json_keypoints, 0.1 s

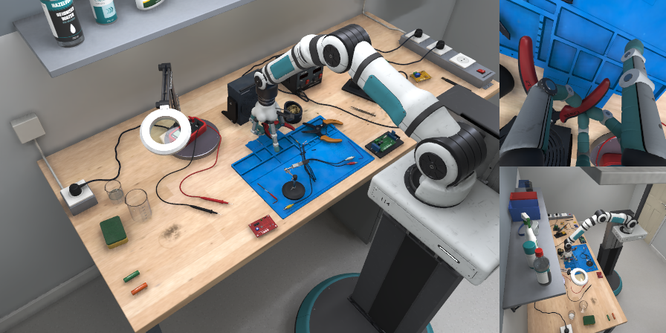R 60 -649 962, 0 0 -100, 84 -54 0, 15, tips 0 -16 131, 96 -32 142, 7 12 130, -8 14 132, -95 -31 143. Camera 811 258 2098, -40 -53 -75, -80 60 -1
{"arm": {"points": [59.0, -649.2, 1082.3, 44.7, -639.0, 962.3, 74.3, -658.1, 962.3], "thumb": [0.0, -16.3, 130.7], "index": [96.3, -31.6, 142.3], "middle": [7.5, 12.3, 130.0], "ring": [-8.5, 13.7, 131.9], "little": [-94.5, -30.9, 142.7]}}

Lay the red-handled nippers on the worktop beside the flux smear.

{"arm": {"points": [60.7, -649.3, 1084.3, 52.6, -643.2, 964.3, 69.7, -654.2, 964.3], "thumb": [0.0, -2.4, 120.2], "index": [100.0, -32.9, 139.6], "middle": [3.5, 2.3, 123.9], "ring": [-2.5, -1.2, 120.8], "little": [-92.2, -30.4, 143.9]}}
